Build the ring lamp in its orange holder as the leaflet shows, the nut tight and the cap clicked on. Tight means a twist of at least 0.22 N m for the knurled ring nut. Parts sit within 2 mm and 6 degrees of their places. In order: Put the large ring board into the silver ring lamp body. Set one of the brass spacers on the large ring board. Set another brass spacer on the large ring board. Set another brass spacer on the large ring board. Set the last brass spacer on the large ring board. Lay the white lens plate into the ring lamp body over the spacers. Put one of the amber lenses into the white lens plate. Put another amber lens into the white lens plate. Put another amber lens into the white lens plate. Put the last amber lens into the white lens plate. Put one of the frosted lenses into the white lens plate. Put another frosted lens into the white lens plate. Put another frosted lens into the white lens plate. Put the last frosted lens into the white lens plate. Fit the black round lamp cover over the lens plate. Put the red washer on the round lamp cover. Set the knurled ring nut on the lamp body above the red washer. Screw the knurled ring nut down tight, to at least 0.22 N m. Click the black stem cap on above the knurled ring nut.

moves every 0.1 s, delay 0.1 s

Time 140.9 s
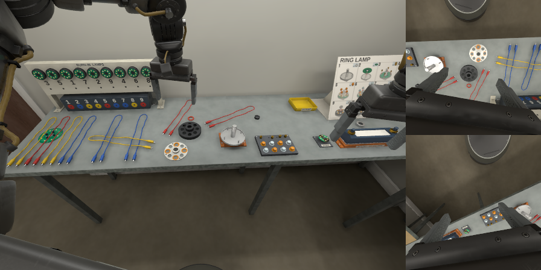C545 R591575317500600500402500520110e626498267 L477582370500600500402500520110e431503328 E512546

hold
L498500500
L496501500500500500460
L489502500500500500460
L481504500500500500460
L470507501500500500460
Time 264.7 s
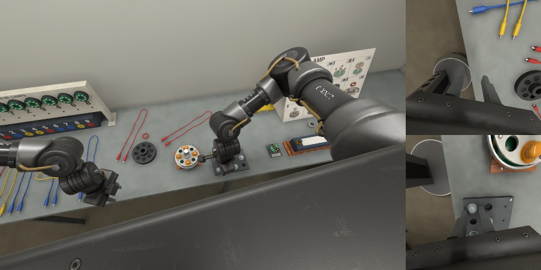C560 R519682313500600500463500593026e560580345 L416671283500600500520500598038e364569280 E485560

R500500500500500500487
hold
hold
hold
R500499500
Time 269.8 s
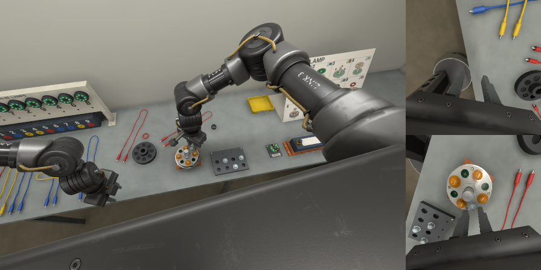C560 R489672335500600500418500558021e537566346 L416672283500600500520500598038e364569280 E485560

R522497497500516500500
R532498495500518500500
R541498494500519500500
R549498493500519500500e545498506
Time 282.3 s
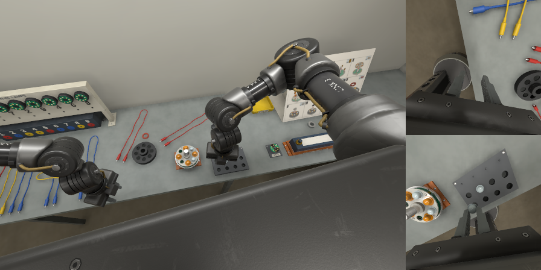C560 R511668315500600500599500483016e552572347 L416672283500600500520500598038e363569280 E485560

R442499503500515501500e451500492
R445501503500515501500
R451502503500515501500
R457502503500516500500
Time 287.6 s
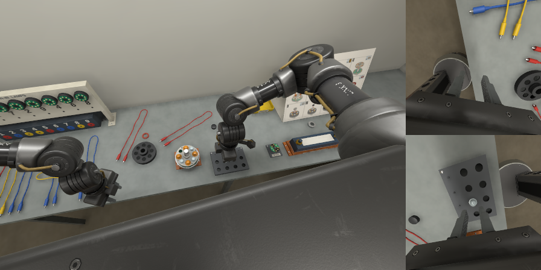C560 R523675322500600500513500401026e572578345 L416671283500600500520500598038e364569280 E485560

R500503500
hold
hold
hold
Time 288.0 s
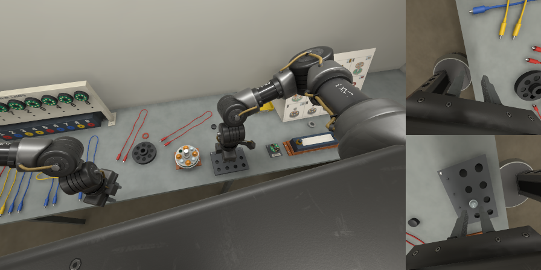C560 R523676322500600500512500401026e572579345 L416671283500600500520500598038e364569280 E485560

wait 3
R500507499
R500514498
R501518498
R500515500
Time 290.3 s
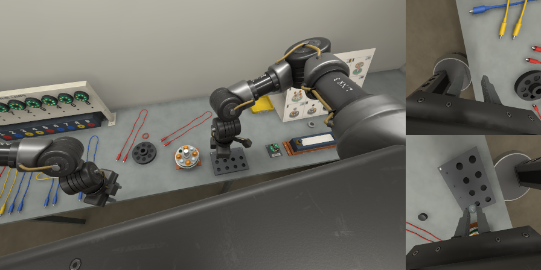C560 R514667324500600500494500400016e563573348 L416672283500600500520500598038e363569280 E485560

R448485510500517500500
R443485511500517500500
R442486511500517500500
R444489511500516500500
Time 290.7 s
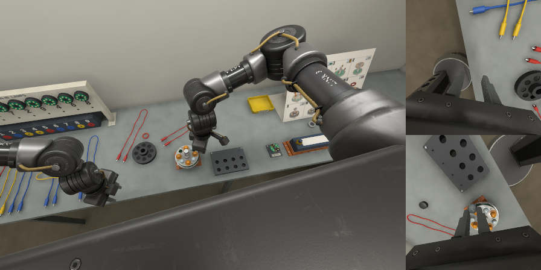C560 R493661328500600500472500404016e544567347 L416671283500600500520500598038e364569280 E485560

R451494510500516500500
R458500508500516501500
R469511506501516501500
R478519505501514500500e478513489
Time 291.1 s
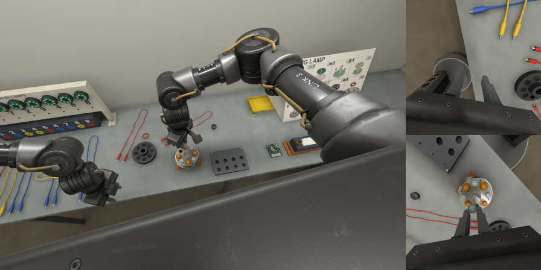C560 R476661331500600500452500412016e530569343 L416671283500600500520500598038e364569280 E485560

R488524503500509500500e486514491
R494520502500504500500
R499513500
R500505500
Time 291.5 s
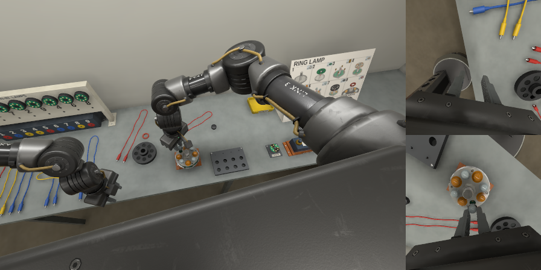C560 R472669332500600500444500417016e526574340 L416672283500600500520500598038e364569280 E485560

hold
hold
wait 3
R501505500
R501510500
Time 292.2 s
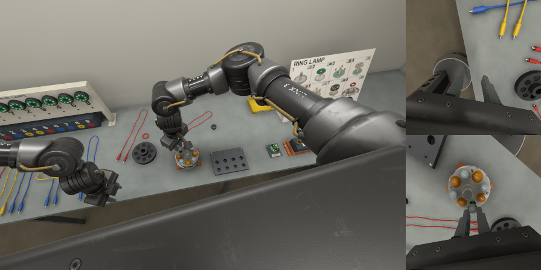C560 R473670332500600500445500417016e526574340 L416672283500600500520500598038e364569280 E485560

R501514500
R500513500
R500510500
R500507500
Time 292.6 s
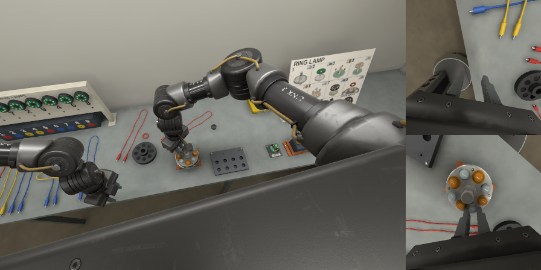C560 R473675332500600500445500417016e525577339 L416672283500600500520500598038e364569280 E485560

R500504500
R500502499
hold
hold
hold
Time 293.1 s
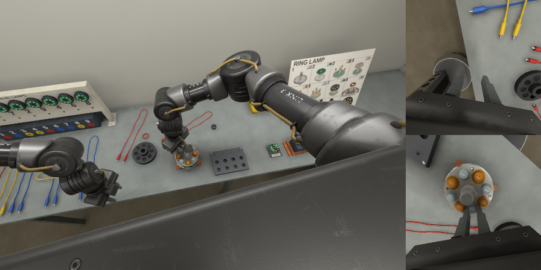C560 R472676332500600500445500417016e525578339 L416672283500600500520500598038e364569280 E485560

R500500500500501500510
R500500500500501500505
hold
hold
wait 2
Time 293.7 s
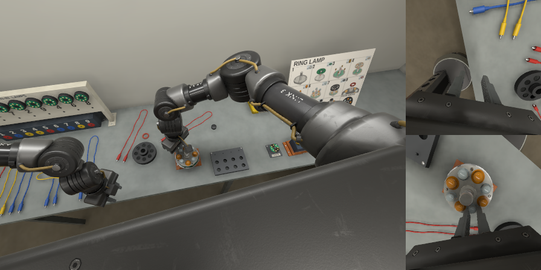C560 R472676332500600500444500417016e525578339 L416672283500600500520500598038e364569280 E485560

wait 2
R500499500
R500497500
R500494500 L501499501
R501491500 L501498504
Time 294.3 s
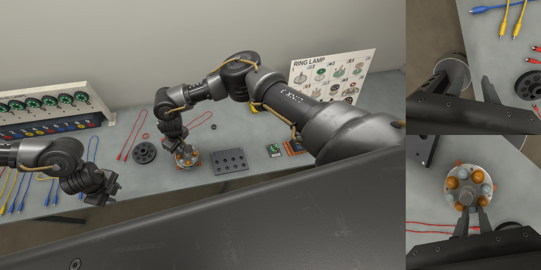C560 R472675332500600500444500417021e525578339 L416672283500600500520500598038e364569280 E485560

R501489500 L503497510500500500514
R501487500500499500500 L506496518
R504484501500496500500 L509496528
R510480503500492500500 L511497537500499500500
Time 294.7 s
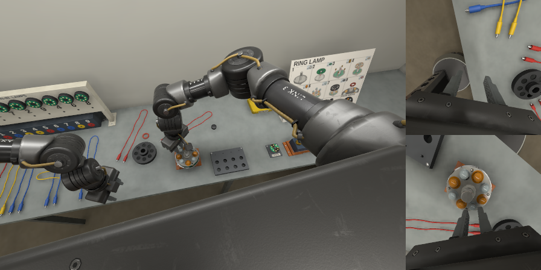C560 R473671332500600500445500417021e527575341 L418671288500600500520500598052e366568284 E485560

R519481505500488500527 L513498544
R528485507499485500500e524482513 L516499551e525494526
R539491509499484499500 L517501555e529495527
R548496512499484499500 L518503555e531497526
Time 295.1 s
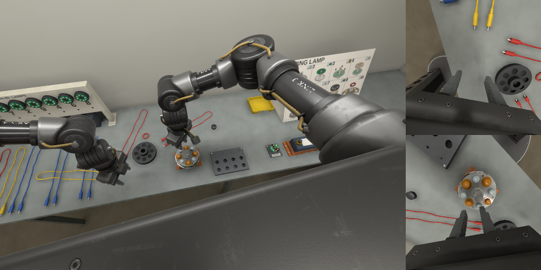C560 R481664334500600500459500409043e536568345 L423670306500600500519500598052e376565293 E485560

R555501513500484499500 L516504552
R558504514500484499500 L514505546
R559504514500484499500 L511506538501499500500
R559504514500484499500 L509506529
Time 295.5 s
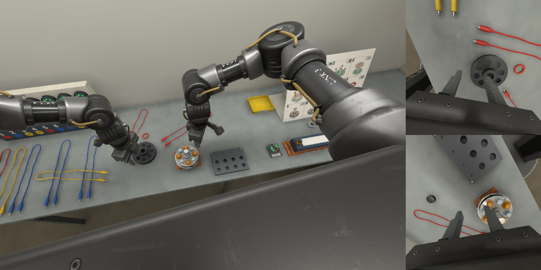C560 R501664339502600500480500402048e555566349 L428672325500600499519501598052e387566301 E485560

R559505514500483499500e552494500 L506506519
R558505514500483499500e550491498 L503505511
R558504514500484499500 L501504505
R559505514500484499500
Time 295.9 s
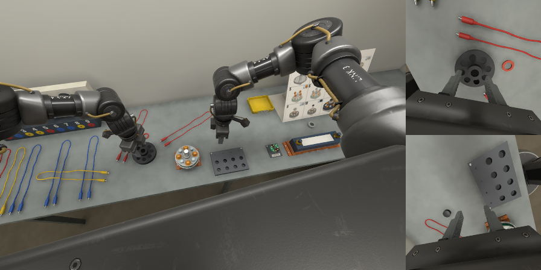C560 R527666345503600500505500400048e575563349 L430674332500600500518500598052e391568303 E485560

R559505514500484499500
R560505515500484499500
R560504515500484499500e547491485
R559504515500483499500
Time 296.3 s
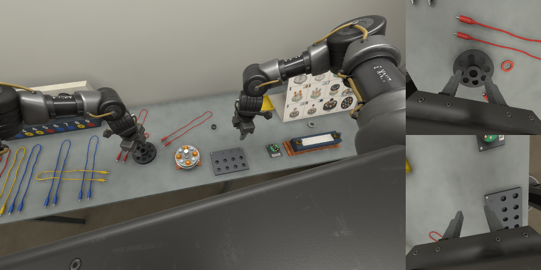C560 R547668350504600501523500403048e595561344 L430674332500600500518500598052e391568303 E485560

R559505515501483499500e545499479
R559505515501483499500e544501477
R559505514501484499500e539501477
R558504515500484499500e536503476
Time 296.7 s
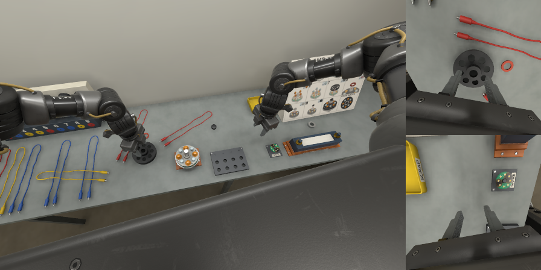C560 R570670356504600502544500410048e611560336 L430674332500600500518500598052e391568303 E485560

R558505514500484499500 L500500500
R558505514501483499500
R560505515501483499500
R559504515501483500500
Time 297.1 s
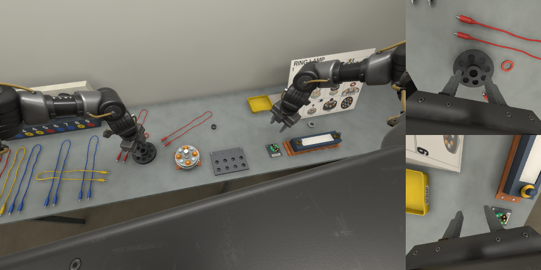C560 R592672362505600503563500422048e622561327 L430674332500600500518500598052e391568303 E485560

R559504515501484500500e518503483
R559504515501483499500
R557505514501483499500
R556505514501483499500
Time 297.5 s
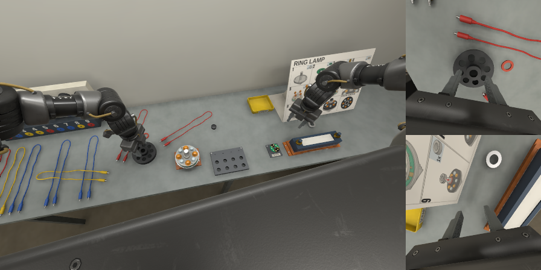C560 R615674368504600505578500438048e628562322 L430674332500600500518500598052e391568303 E485560

R552505513501484499500
R544505511501484499500
R534507509501484499500
R524509507501485499500
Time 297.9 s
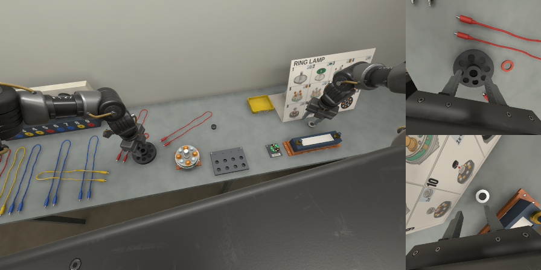C560 R634676373503600507590500456048e627564322 L430674332500600500518500598052e391568303 E485560

R515510504501489500500
R508508502501494500500
R503505500
hold
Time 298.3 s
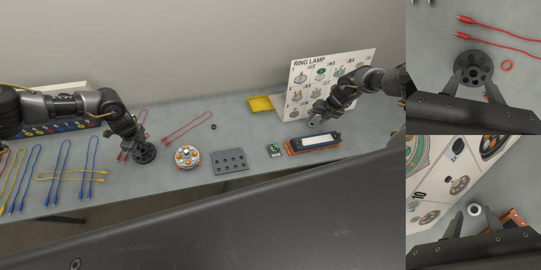C560 R640679374502600508595500468048e626568323 L430674332500600500518500598052e391568303 E485560

hold
hold
hold
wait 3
L500506500500501500500
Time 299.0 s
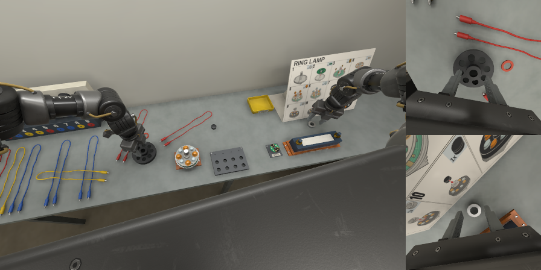C560 R640680374503600508595500468048e626568323 L430674332500600500518500598052e391568303 E485560

L500513500
L500516500
L500513500500501500500
L500507500
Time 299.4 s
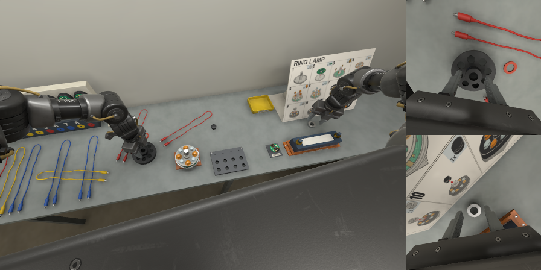C560 R640680374503600508595500468048e626568323 L430679332500600500519500598052e392572303 E485560

hold
hold
L500500499500500500480
hold
hold
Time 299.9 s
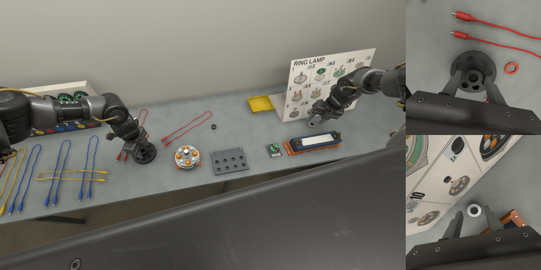C560 R640679374503600508595500468048e626568323 L430680332500600500520500598047e392572303 E485560

hold
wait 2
L500499500500500500495
L500493500
R500500500 L500485500
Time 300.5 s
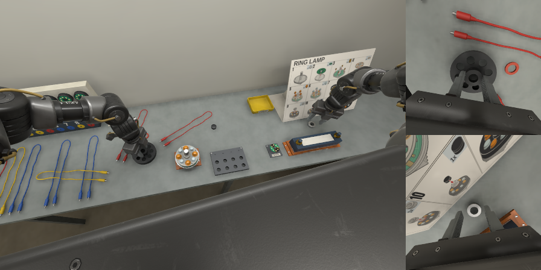C560 R640679374503600508595500468048e626568323 L430680332500600500520500598036e392572303 E485560

L501473500
L503466500
L509468499e500476505
L516476497
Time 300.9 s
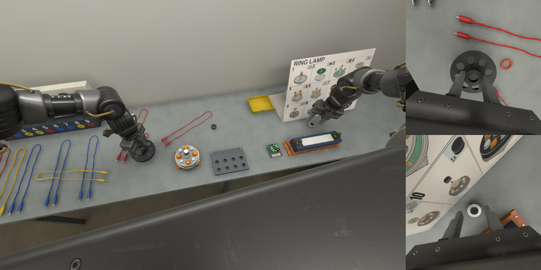C560 R640680374503600508595500468048e626568323 L431670332500600501520499598036e390564303 E485560

L527482496
L535484495
L545484494
L551485492
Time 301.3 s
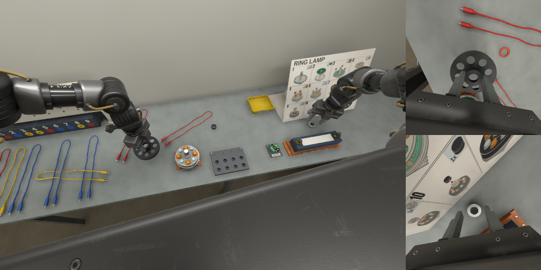C560 R640680374503600508595500468048e626568323 L442662331500600500520500598036e397561307 E485560

L555486492
L556487492
L554490492e546497513
L550494493e544499510
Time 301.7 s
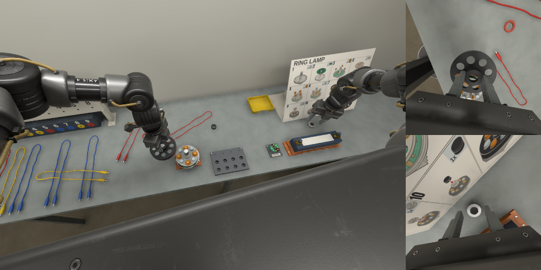C560 R640680374503600508595500468048e626568323 L463657328500600500520500598036e413560313 E485560

L543497494e539501507
L534498495e530503504
L523499496e523500503
L514499498e513501501
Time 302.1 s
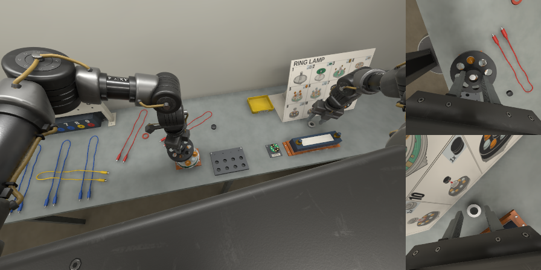C560 R640680374503600508595500468048e625568323 L479656326500600500520500598036e426561315 E485560

L507499499e508499501
Le502502500
L500500500
hold
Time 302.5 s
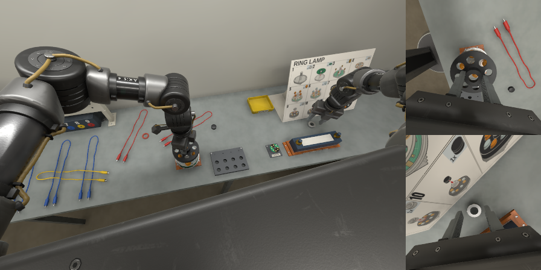C560 R640680374503600508595500468048e625568323 L481656325500600500520500598036e428561315 E485560

hold
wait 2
L500509500
L500517501
L500521501
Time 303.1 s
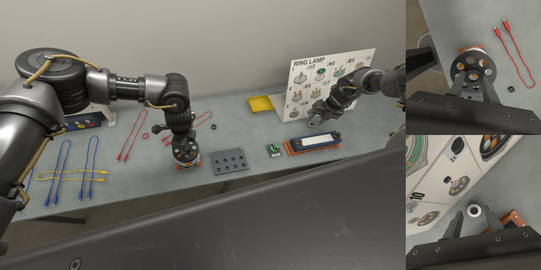C560 R640680374503600508595500468048e625568323 L481658326500600500520500598036e428563315 E485560

L499519501
L500517500
L500517499
L500517500
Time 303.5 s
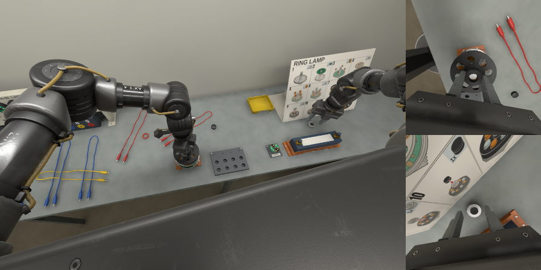C560 R640680374503600508595500468048e625568323 L482665326500600500520500598036e429569314 E485560

L500517500
L500515500
L500511500
L499507500
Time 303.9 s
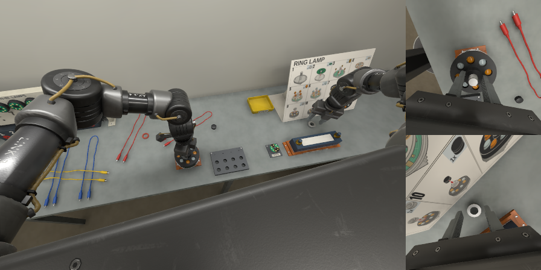C560 R640680374503600508595500468048e625568323 L482671326500600500520500598037e430572313 E485560

hold
hold
L500499500
hold
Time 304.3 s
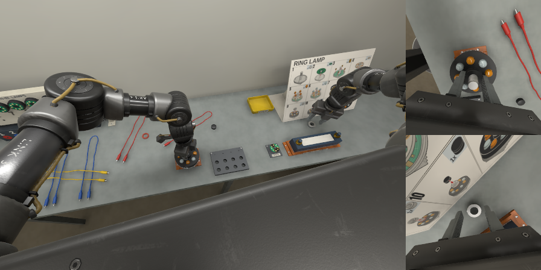C560 R640680374503600508595500468048e625568323 L481673326500600500520500598037e430573313 E485560

hold
L500500500500500500510
L500500500500500500508
hold
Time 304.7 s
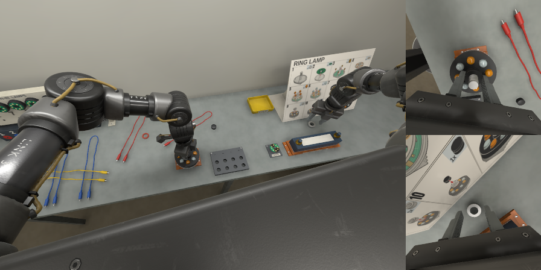C560 R640680374503600508595500468048e625568323 L481673326500600500520500598036e430573313 E485560

hold
hold
L499497500
L499494500
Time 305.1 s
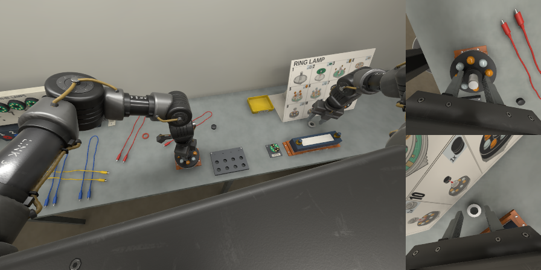C560 R640680374503600508595500468048e625568323 L482673326500600500520500598044e430573313 E485560

L499493500
L499494500
L495495503500501500500e498492502
L489496506500502500500
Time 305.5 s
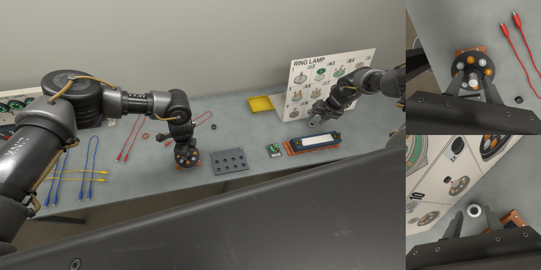C560 R640680374503600508595500468048e625568323 L481670326500600500520500598044e429571314 E485560

L480499511500502500500
L473501515500502500500
L464503520500502500500
L458504523500503500500
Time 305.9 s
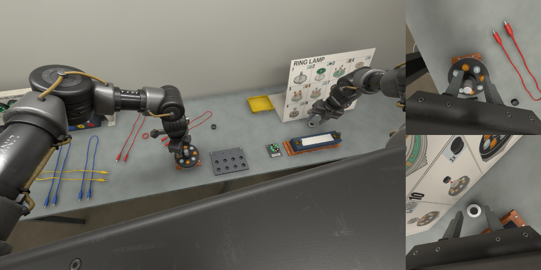C560 R640680374503600508595500468048e625568323 L473670331500600500523500597044e423569313 E485560

L453506526
L450506528500502500500
L448506529500502500500
L449506528500503500500
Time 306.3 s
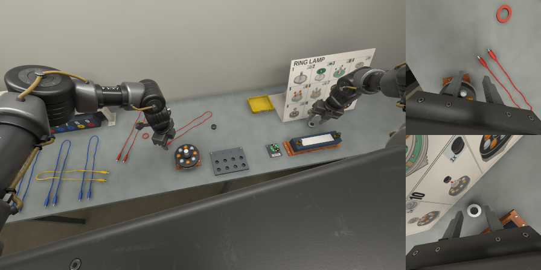C560 R640680374503600508595500468048e626568323 L455672341500600500526500597044e413568312 E485560

L451506527
L455506525500502500500
L460508522501502500500
L467510519501503500500
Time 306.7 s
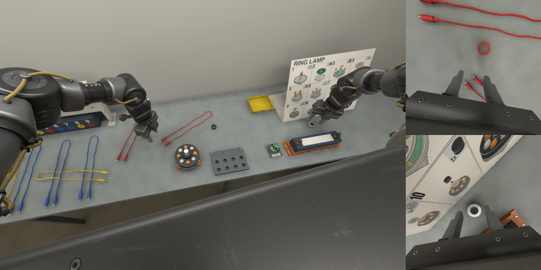C560 R640680374503600508595500468048e626568323 L437674351500600499529500596044e408569310 E485560

L476513514
L483514510500502500500
L491513505
L496510502
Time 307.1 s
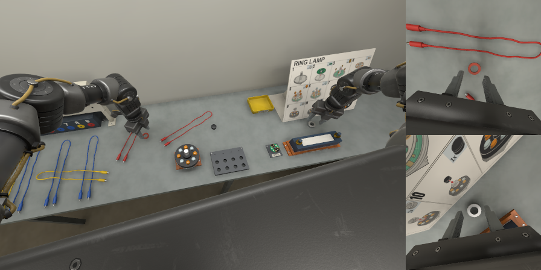C560 R640680374503600508595500468048e626568323 L428680356501600500532500595044e410573309 E485560

hold
hold
hold
hold
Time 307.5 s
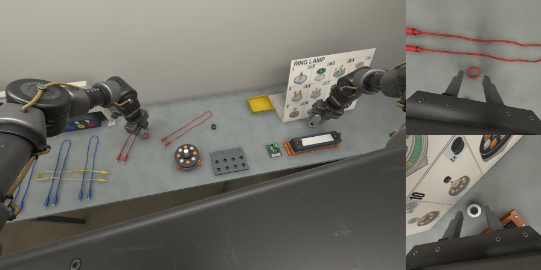C560 R640680374503600508595500468048e626568323 L427681356500600500532500595044e410575309 E485560

L500500500
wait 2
L500505500
L500510500
L500513500
L500511500
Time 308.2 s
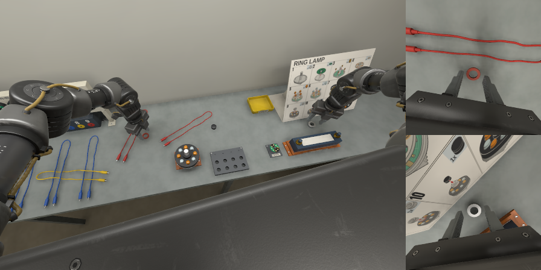C560 R640680374503600508595500468048e626568323 L427684356500600500532500595044e412577309 E485560

L500507500
hold
hold
L500500499
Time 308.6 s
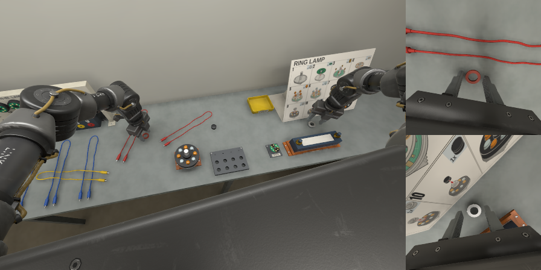C560 R640680374503600508595500468048e626568323 L427686356500600500532500595044e413579309 E485560

L500500499500500500485
hold
hold
hold
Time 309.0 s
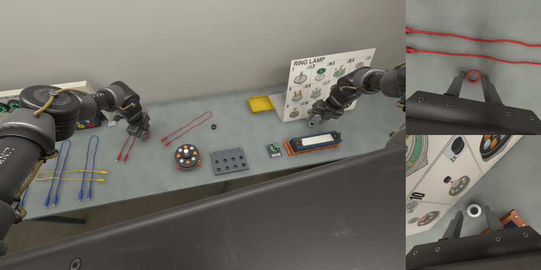C560 R640680374503600508595500468048e626568323 L427686356500600500532500595033e413579309 E485560

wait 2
L499496500
L499490500
L500480500
L502470499
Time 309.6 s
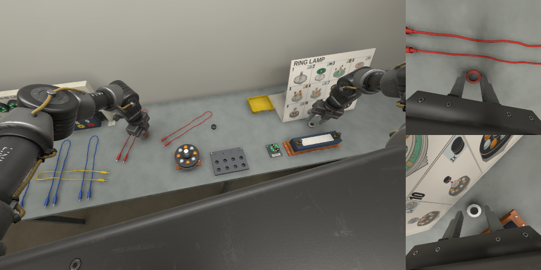C560 R640680374503600508595500468048e625568323 L427684356500600500532500595032e411576309 E485560

L506467497
L510472494
L519481489
L526485485
